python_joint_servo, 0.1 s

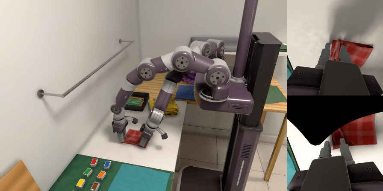R joints -59 80 14 50 -41 34 97, 403 224 797, 38 -7 -92, -8 -100 5, 27. L joints 4 67 30 51 6 32 -15, 532 215 796, 0 -6 -100, -9 -99 6, 26. Torso joints 800. Base. Camera 128 1053 1565, 26 -84 -48, -96 -27 -5
right.servo_j([-1.033, 1.400, 0.251, 0.866, -0.710, 0.600, 1.693])
right.gripper.move(0.027)
left.servo_j([0.078, 1.172, 0.517, 0.896, 0.104, 0.565, -0.259])
left.gripper.move(0.026)
torso.move(0.800)
base.move(0.000, 0.000, 0.000)

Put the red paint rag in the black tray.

right.servo_j([-1.032, 1.390, 0.256, 0.872, -0.711, 0.592, 1.696])
left.servo_j([0.077, 1.167, 0.517, 0.901, 0.092, 0.568, -0.246])
